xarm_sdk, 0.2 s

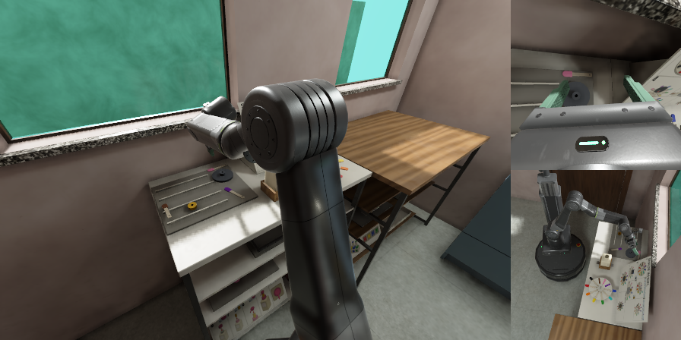R 342 629 138, 41 51 -76, 91 -21 35, 102. Base. Head 42 34. Camera -104 62 496, 62 56 -55, 67 -74 0
arm.set_servo_cartesian([342.5, 629.3, 138.5, 155.0, -33.4, 91.5])
arm.set_gripper_position(786)
base.move(0.0, 0.0, 0.0)
head.move(42.1, 33.6)

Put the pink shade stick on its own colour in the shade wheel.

arm.set_servo_cartesian([339.7, 667.0, 88.2, 171.6, -41.6, 80.6])
base.move(-0.2, 0.0, 0.0)
